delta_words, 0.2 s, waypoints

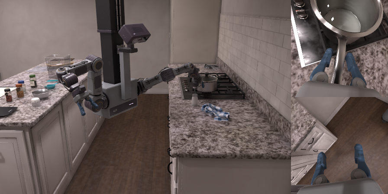R -290 471 1231, 54 79 -30, -60 11 -80, 72. L 420 578 1995, 39 73 56, 82 -1 -57, 33. Base. Camera 701, -1 32 95, 100 2 0

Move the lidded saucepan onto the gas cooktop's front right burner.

R right 0 L down 2 tipaway 0 open 11
